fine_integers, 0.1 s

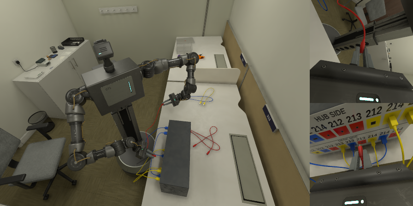R 474 14 126, 49 53 -69, 74 -68 0, 11. L 145 336 192, -42 -82 -39, -67 -1 74, 12. Base. Camera 925 -137 1127, -63 31 -71, 52 85 -9
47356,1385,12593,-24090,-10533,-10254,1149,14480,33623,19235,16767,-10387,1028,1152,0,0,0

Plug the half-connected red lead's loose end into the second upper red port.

48618,2543,8774,-24042,-10557,-10332,0,14498,33619,19245,16760,-10382,1032,0,5,0,5
